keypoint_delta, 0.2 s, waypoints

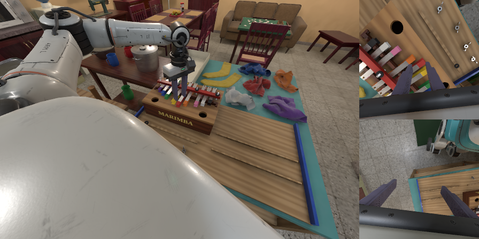R 393 86 -114, 0 100 0, -74 0 67, 128. L 1 394 462, 1 100 0, -80 1 -60, 38. Base. Head 42 52. Camera 583, 0 78 62, 100 0 0

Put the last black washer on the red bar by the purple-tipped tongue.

R500500500500500501500500501 L447505489498500498499501497 E499500
